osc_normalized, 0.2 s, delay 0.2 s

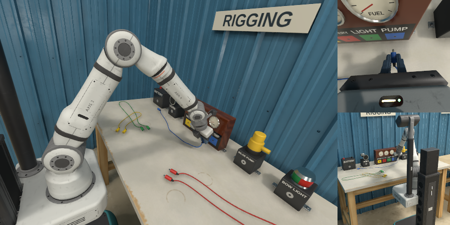R 656 -111 57, 53 3 -85, 5 -100 0, 14. Base. Camera 81 -526 497, 55 72 -42, 82 -55 13

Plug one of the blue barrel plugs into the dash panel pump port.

[0.000, 0.000, 0.000, 0.000, 0.000, 0.000, 1.00, 0.000, 0.000, 0.000]
